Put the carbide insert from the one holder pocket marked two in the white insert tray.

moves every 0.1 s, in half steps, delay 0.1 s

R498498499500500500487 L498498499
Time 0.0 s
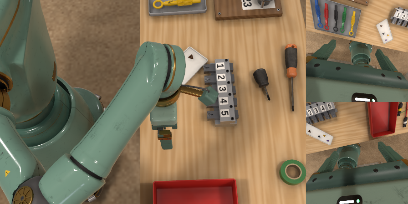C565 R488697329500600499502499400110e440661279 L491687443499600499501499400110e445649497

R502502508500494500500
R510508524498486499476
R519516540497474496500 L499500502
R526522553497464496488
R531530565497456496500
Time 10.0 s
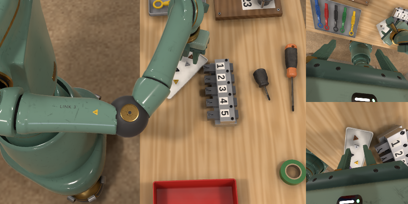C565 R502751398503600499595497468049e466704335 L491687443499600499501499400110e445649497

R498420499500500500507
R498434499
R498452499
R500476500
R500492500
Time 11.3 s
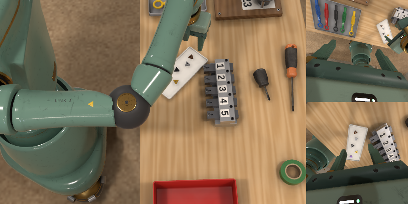C565 R502734398502600499595497468059e469690334 L491687443499600499501499400110e445649497

done
